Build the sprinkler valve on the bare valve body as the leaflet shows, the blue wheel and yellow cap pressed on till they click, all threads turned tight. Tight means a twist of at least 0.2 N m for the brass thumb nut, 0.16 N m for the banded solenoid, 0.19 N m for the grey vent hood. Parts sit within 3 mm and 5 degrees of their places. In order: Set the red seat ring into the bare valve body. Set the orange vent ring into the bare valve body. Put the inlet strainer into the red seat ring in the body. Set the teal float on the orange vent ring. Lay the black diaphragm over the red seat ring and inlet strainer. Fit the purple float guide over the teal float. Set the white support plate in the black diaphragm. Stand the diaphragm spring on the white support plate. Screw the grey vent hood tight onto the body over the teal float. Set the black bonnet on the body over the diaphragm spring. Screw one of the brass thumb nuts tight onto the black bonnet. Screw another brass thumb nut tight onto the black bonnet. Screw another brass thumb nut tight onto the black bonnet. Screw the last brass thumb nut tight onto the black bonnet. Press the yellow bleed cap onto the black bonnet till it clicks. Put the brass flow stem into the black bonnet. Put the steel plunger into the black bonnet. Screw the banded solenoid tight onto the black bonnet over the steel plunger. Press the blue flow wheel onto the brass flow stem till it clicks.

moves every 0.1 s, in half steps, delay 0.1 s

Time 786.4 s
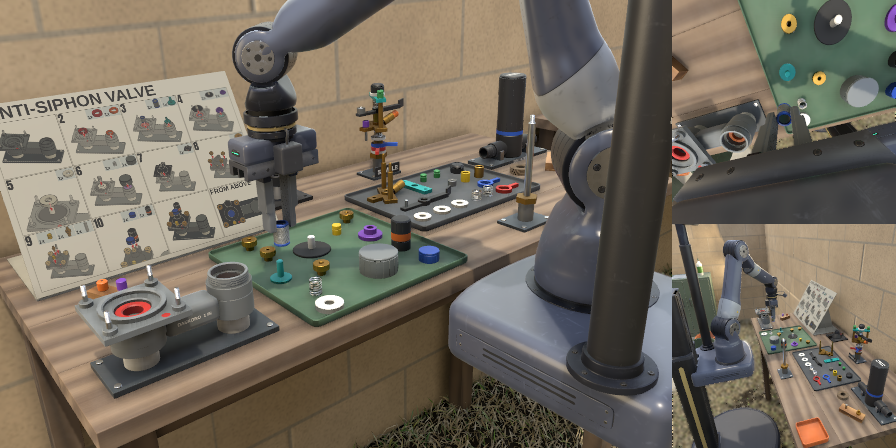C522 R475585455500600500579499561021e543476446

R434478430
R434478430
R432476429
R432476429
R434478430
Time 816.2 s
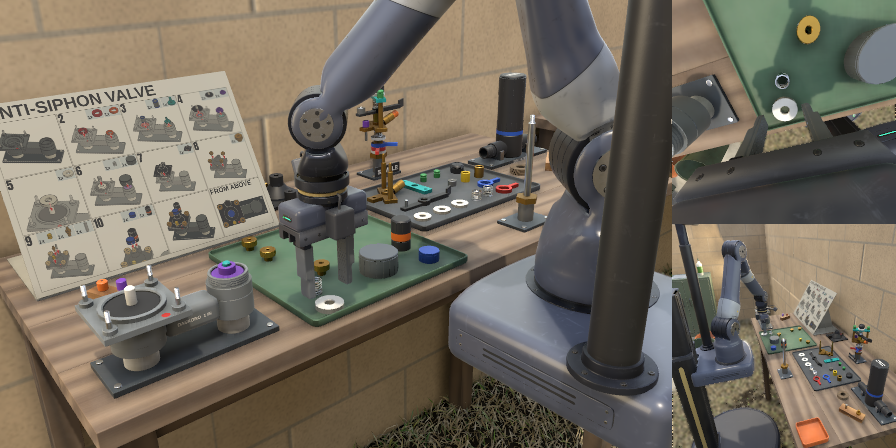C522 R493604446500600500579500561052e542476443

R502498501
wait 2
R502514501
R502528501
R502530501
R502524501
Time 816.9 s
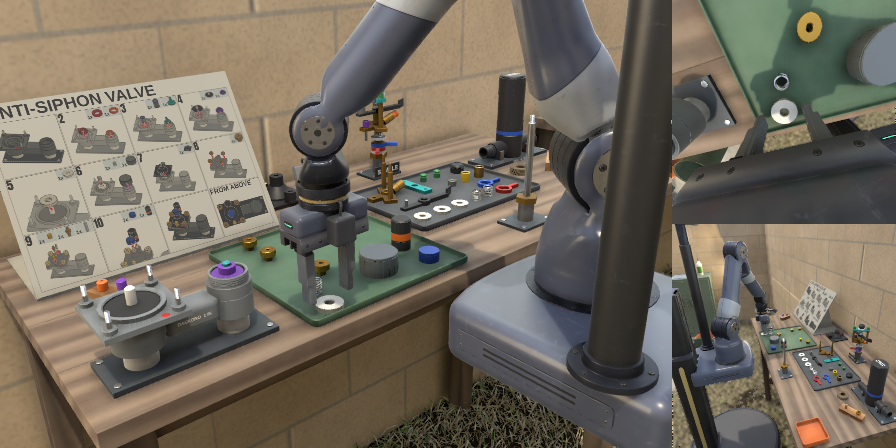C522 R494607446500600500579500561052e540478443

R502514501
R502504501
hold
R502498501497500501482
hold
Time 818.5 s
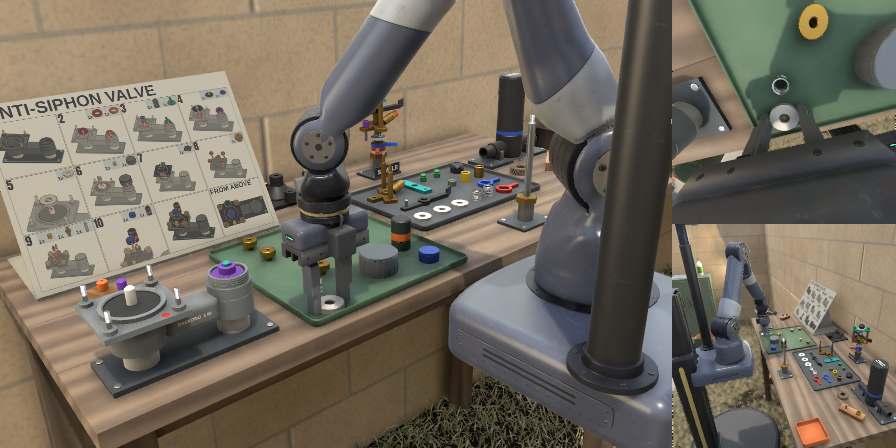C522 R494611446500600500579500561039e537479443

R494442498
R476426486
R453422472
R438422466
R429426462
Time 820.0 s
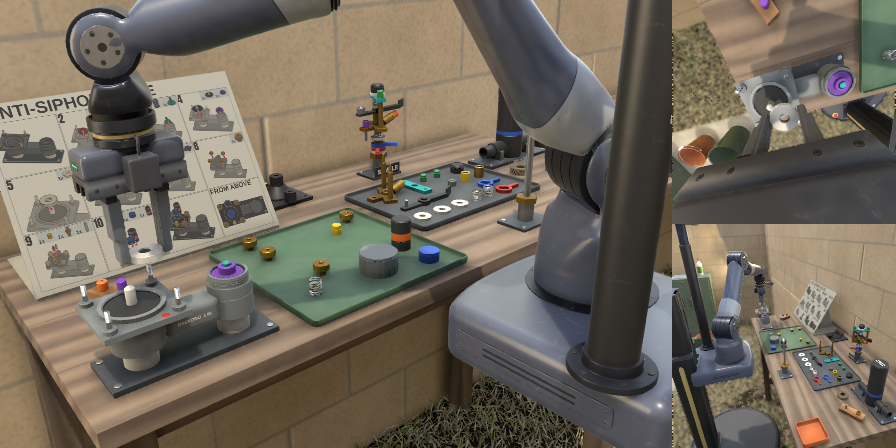C522 R440577418501600500579499561039e520491431

R493516497
hold
hold
R502510501
R503522499
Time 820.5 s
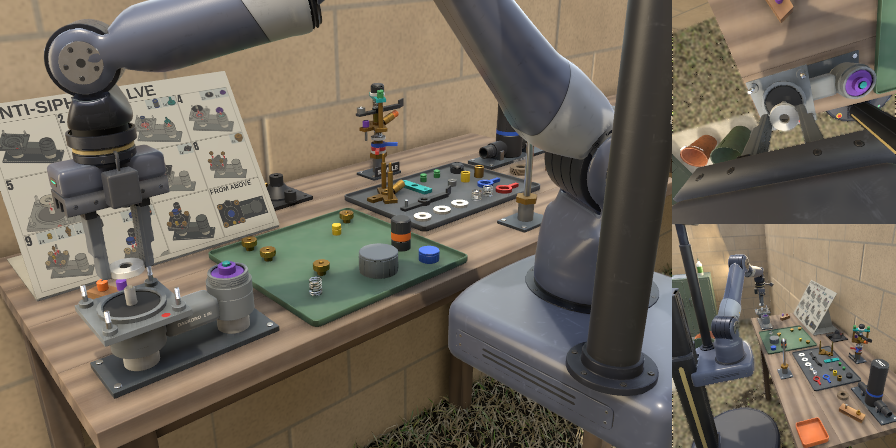C522 R437581416500600500579500561039e517495430

R503526499
R502522501
R504520502
R502518501
R502518501
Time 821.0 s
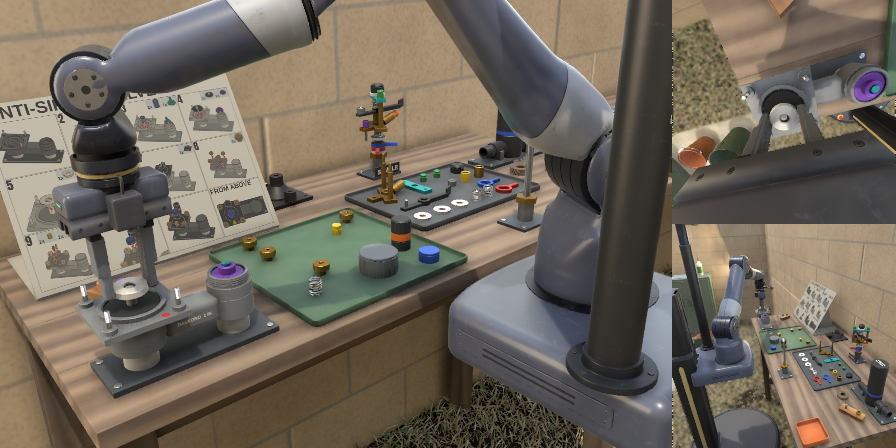C522 R437587416500600500579500561039e515496429

R502516501
R502510501
hold
hold
hold
R502498501500500500510
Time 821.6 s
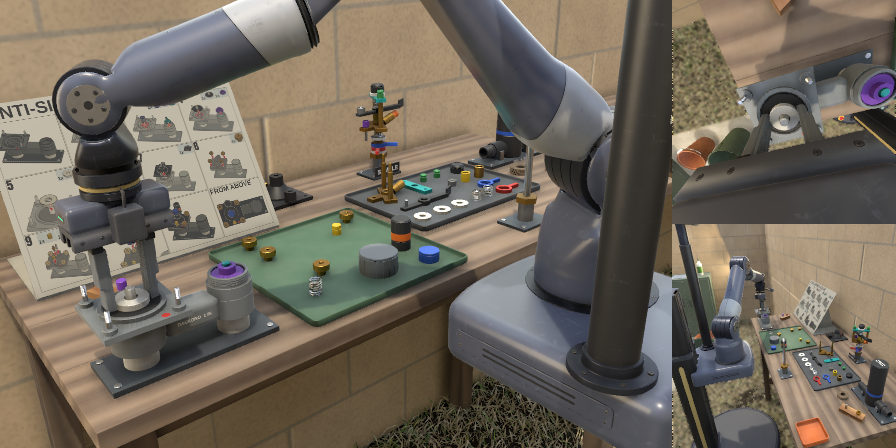C522 R437590416500600500579500561039e514497429

R502498501500500500506
hold
hold
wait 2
R506474502
R512450507
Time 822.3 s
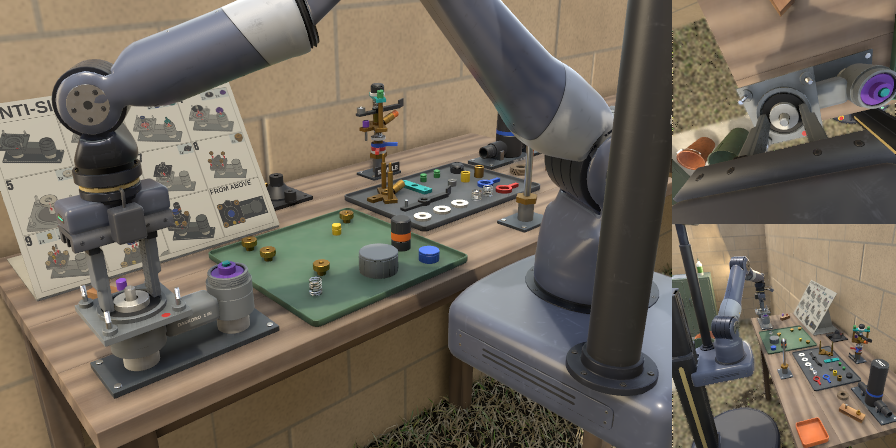C522 R437590416500600500579500561045e514497429

R536454528
R560476548
R576488562
R582496564500500500486
R581502566
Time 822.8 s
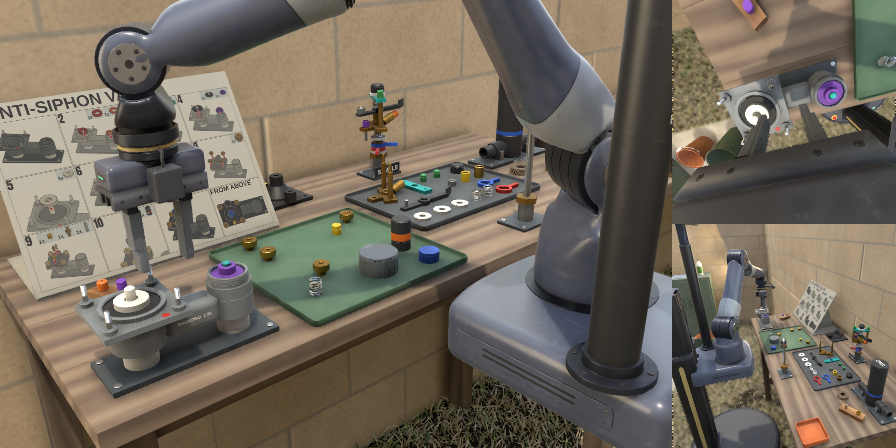C522 R446582424500600500579500561045e525487434

R581506566
R583510567
R580516563
R575534559
R569552554
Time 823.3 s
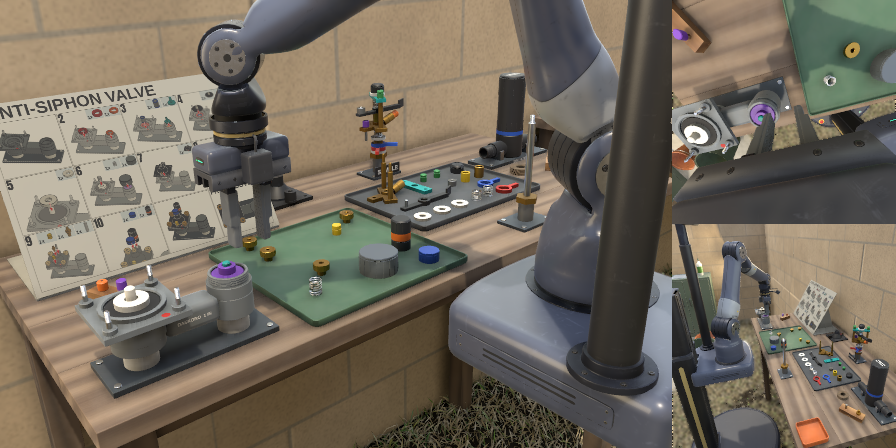C522 R469584442500600499579500561031e541477442

R560558548
R555558544
R542544535
R529530523
R515514511
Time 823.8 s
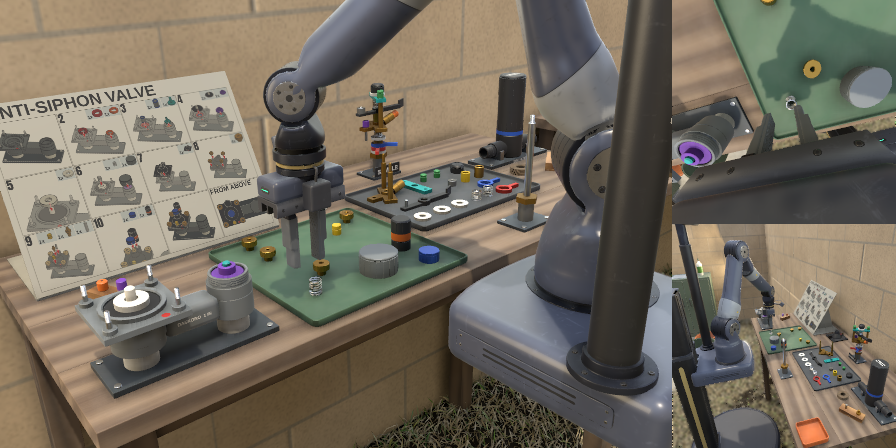C522 R487599456500600499579500561031e542477447

hold
R502498501
hold
hold
R500518500
R500536500
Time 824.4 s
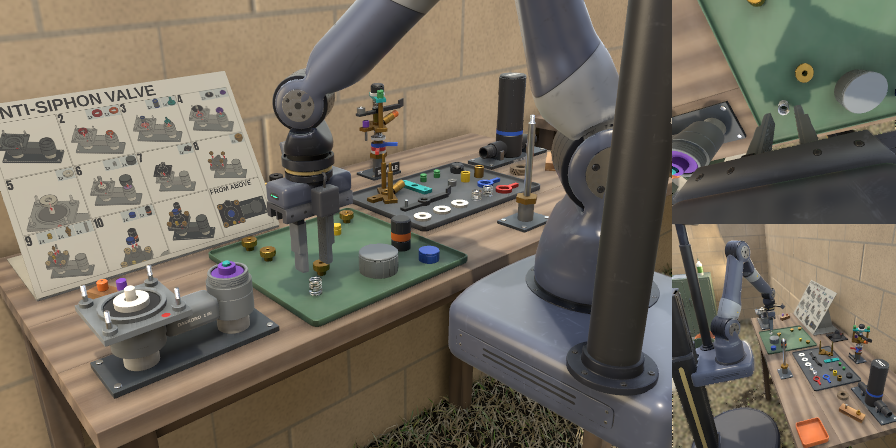C522 R489601457500600500579500561031e542477447

R500538500
R500532500
R502518501
hold
hold
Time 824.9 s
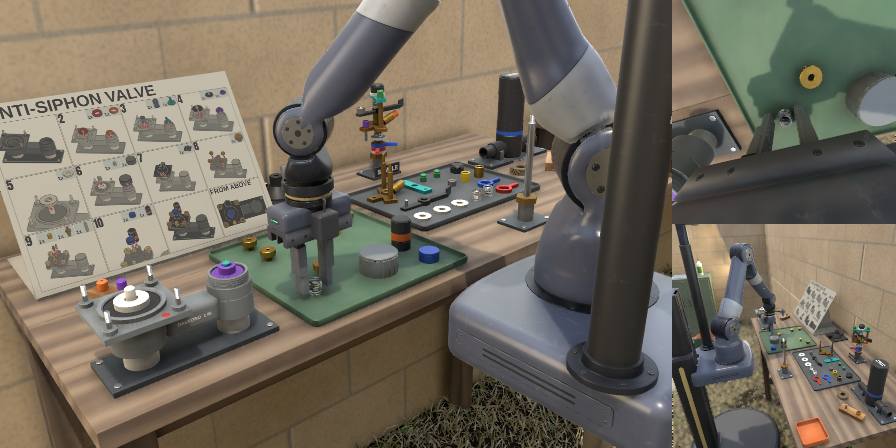C522 R488609457500600500579500561031e535480448

R502498501499500502482
hold
R502498501500500500500
hold
hold
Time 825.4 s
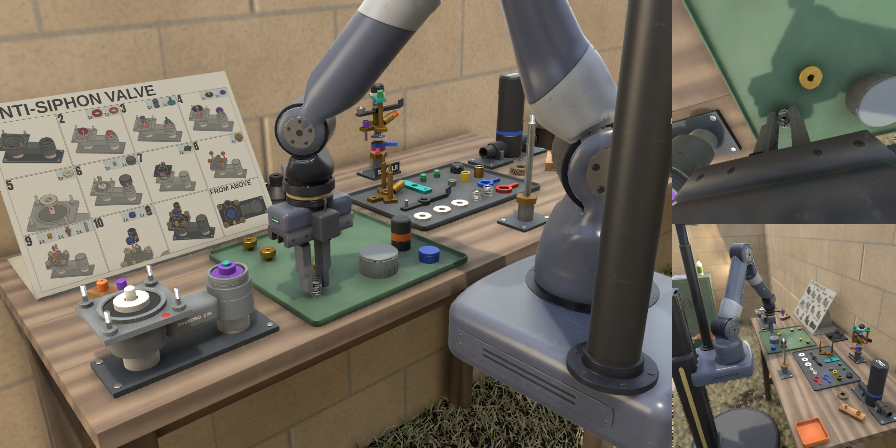C522 R488609457500600500579500561018e536480448

hold
R499472497500500500493
R492444492500500500504
R473428476
R454424459
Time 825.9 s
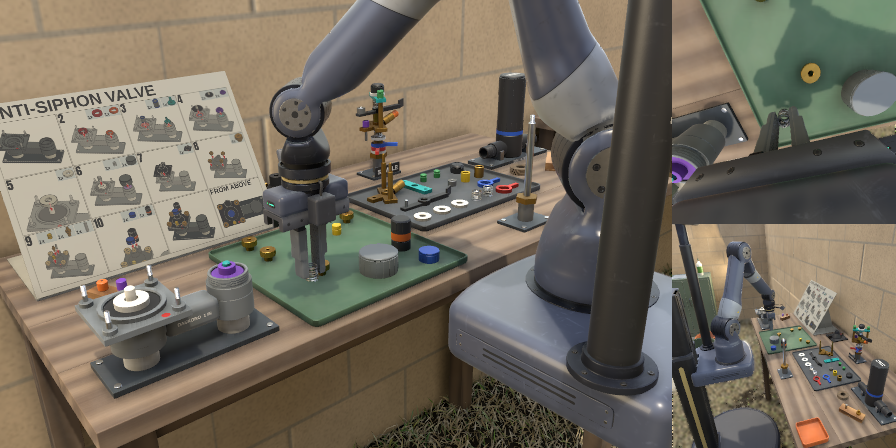C522 R487603456500600500579500561017e540478447

R442424452
R437428448
R430442443
R426456439
R421468435
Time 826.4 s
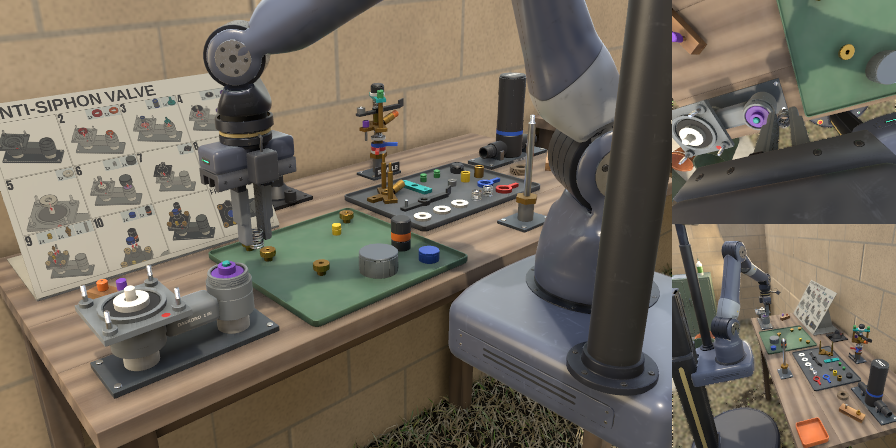C522 R469583441500600500579500561017e541477441

R418472432
R418476432499502502500
R419476434
R425480441
R437488448
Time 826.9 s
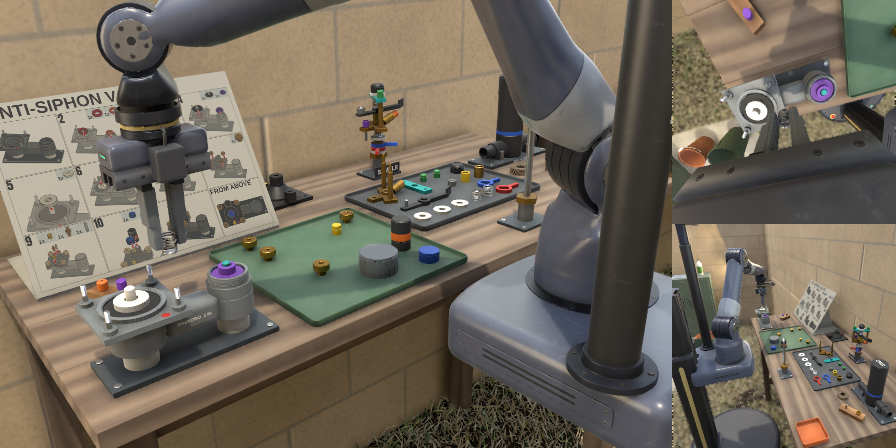C522 R445576423500600500579500561017e526486434

R458508465
R479522483
R493516495
hold
hold
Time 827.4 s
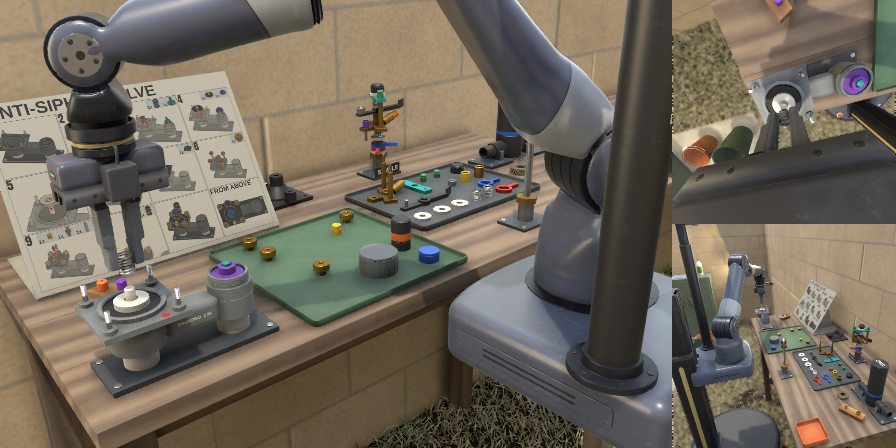C522 R437579416500600500579500561017e517494430

hold
R502510501
R501522503
R501526503
R502522501
R502520501
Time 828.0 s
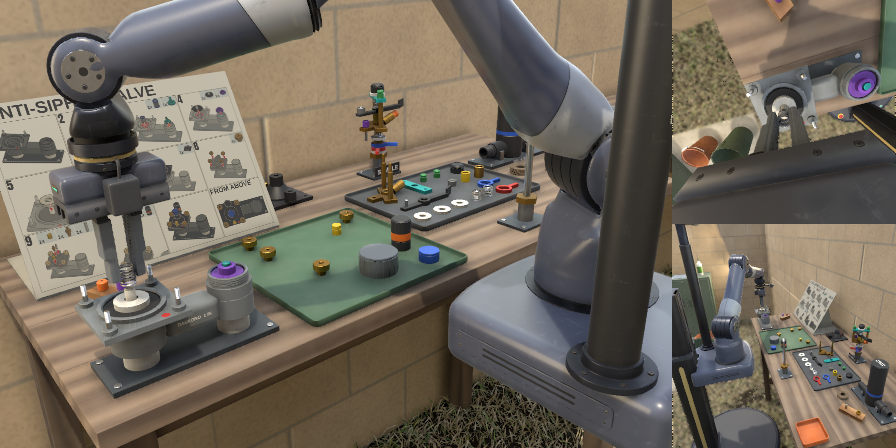C522 R437583416500600500579500561017e516495430

R502518501
R502510501
hold
hold
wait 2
R502498501500500500510
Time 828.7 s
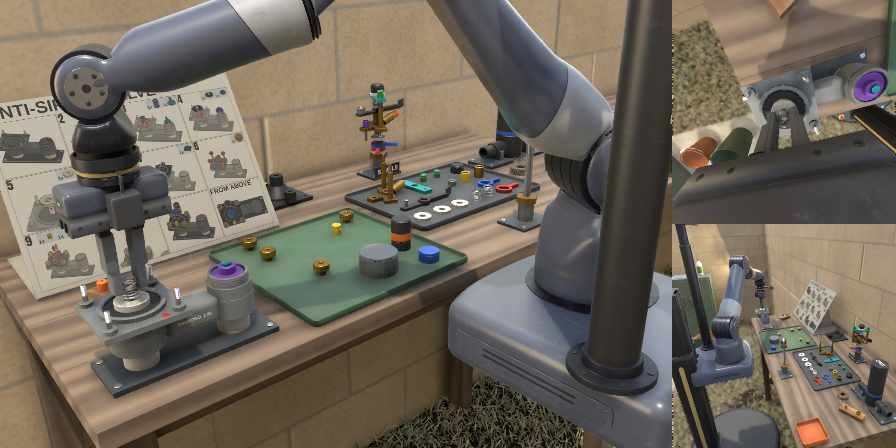C522 R437587416500600500579500561017e515496430

R502498501500500500507
hold
hold
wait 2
R504472502500498500500
R508448506500494500500
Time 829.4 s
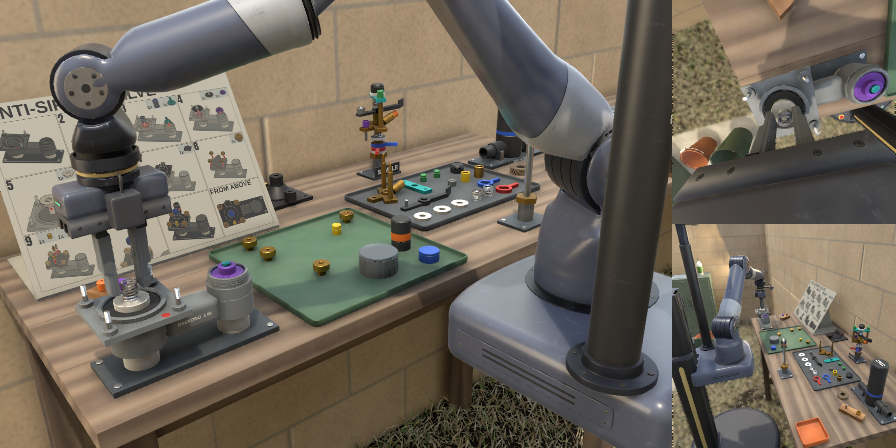C522 R437586416500600500579500561024e515496430

R533456524500478500500
R560480544500458500500
R578498558500444500500
R584510563500440500540
R587514568501436498540
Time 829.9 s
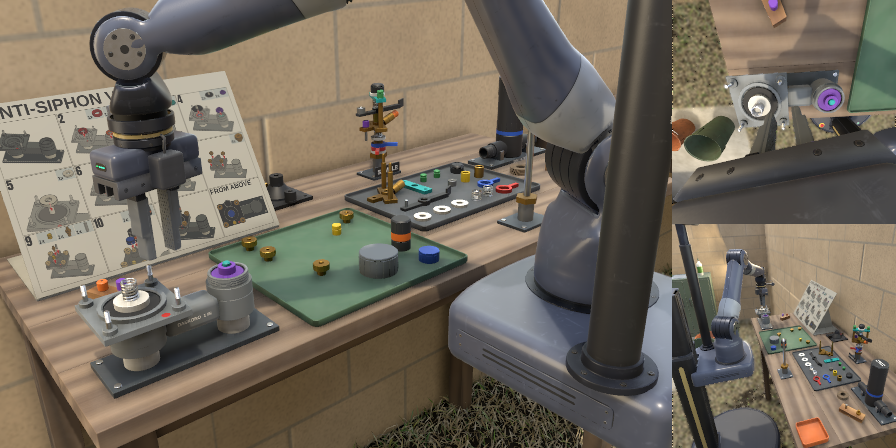C522 R446579423500600500564501577024e526486434

R587514566501436498540
R586516565500436500537
R587516566502436501500
R586520565503436499500
R586526565501436498500
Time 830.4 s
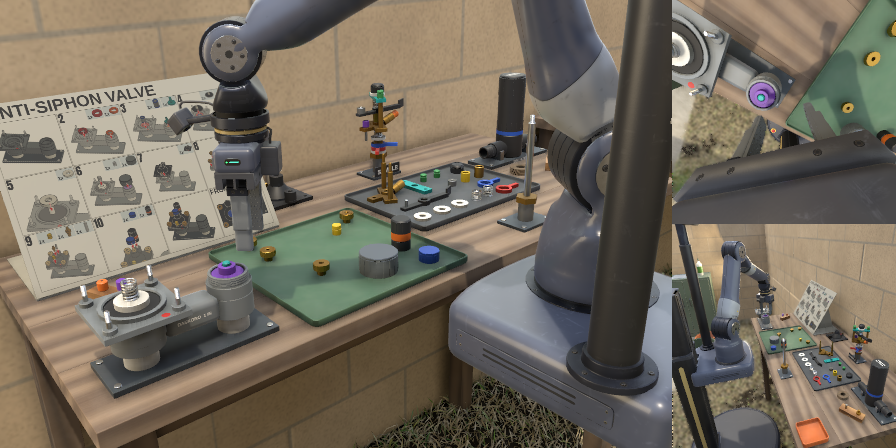C522 R469583441499600499508501600057e542476441

R584528565501438498500
R586530565501438498500
R584532565501438498500
R582532564500438500500
R579530561502442501500
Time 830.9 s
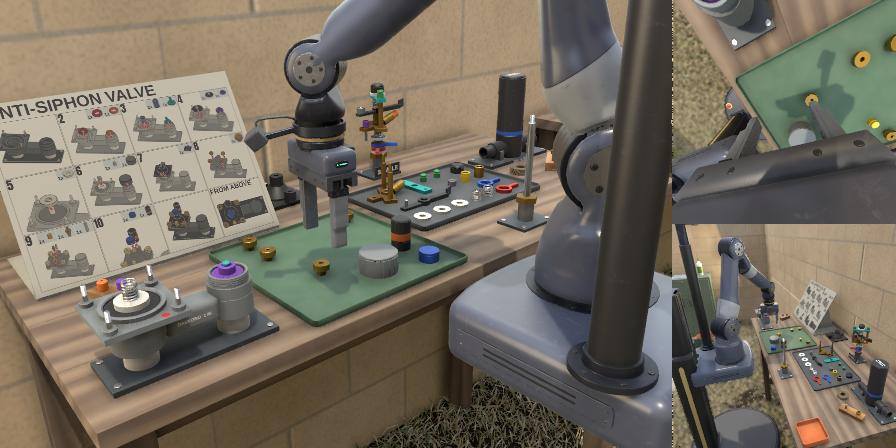C522 R495591461500600499446501584071e553473447

R572526556503448499500
R556520542501458498500
R536514528501472498500
R518506514502486501500
hold
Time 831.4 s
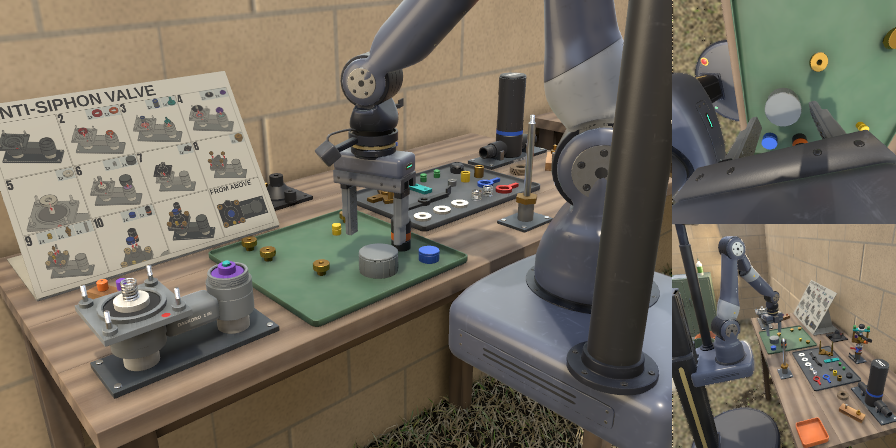C522 R512598473500600499416500554071e558472451

hold
hold
hold
R499514497
R496530494
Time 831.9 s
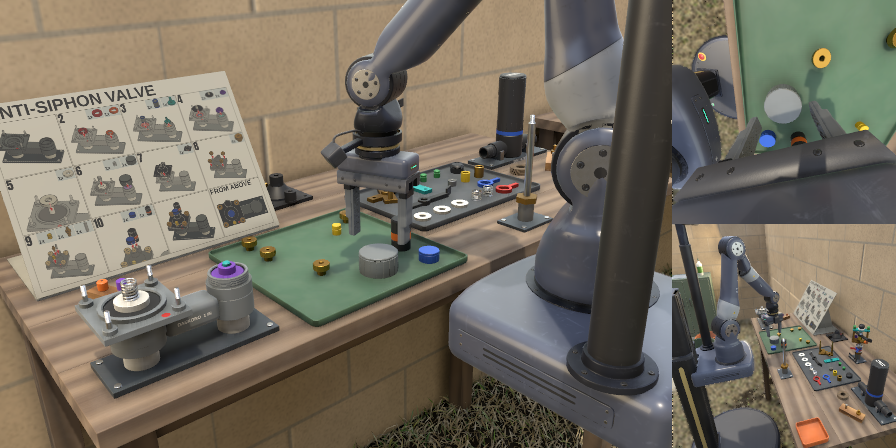C522 R513598474500600500415500552071e558472451

R498536495
R501534498
R501530498
R500524500
R502512501
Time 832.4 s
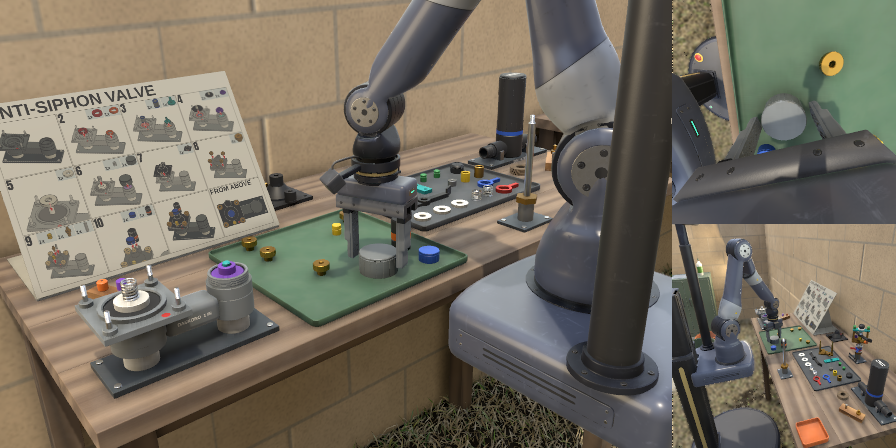C522 R512608472500600500415500552071e550474454

hold
hold
R502500501500500500479
hold
hold
hold
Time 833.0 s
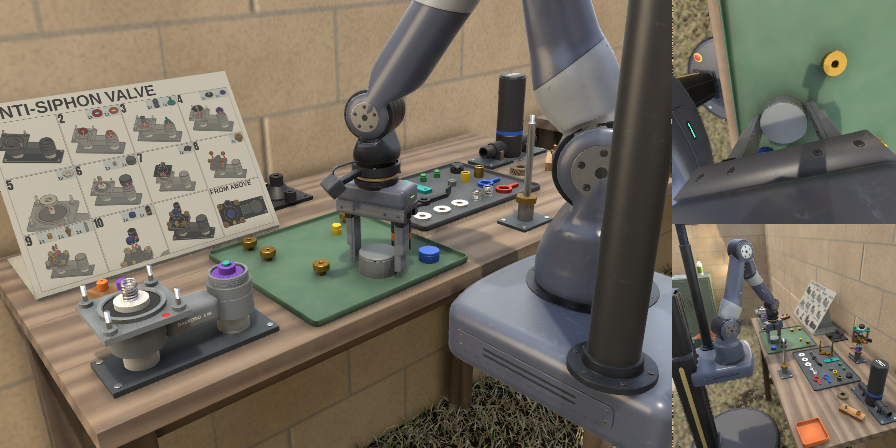C522 R512609473500600500415500552061e548475455

hold
hold
hold
R502498501500500500490
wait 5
R497476497500496500500
R489452489500486500500
R468448474500460500500
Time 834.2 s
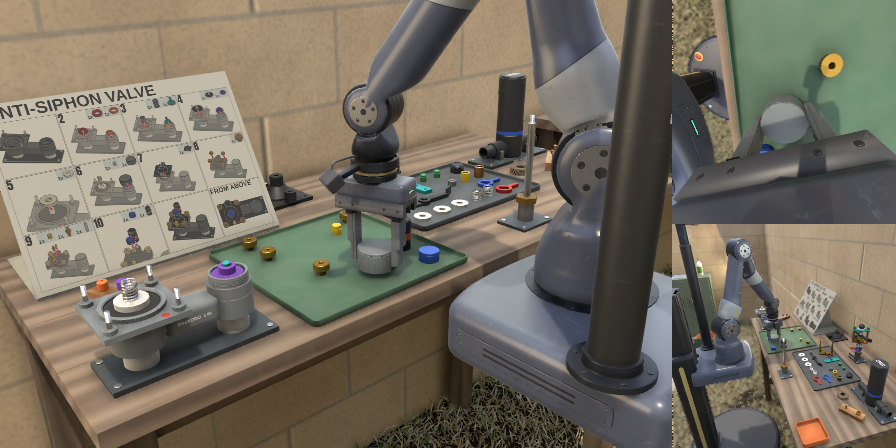C522 R512607472500600500414500551058e550474454

R443454455500434500500
R428456444498420499500
R427458442498416499500
R425458441500414500500
R425456441500414500500
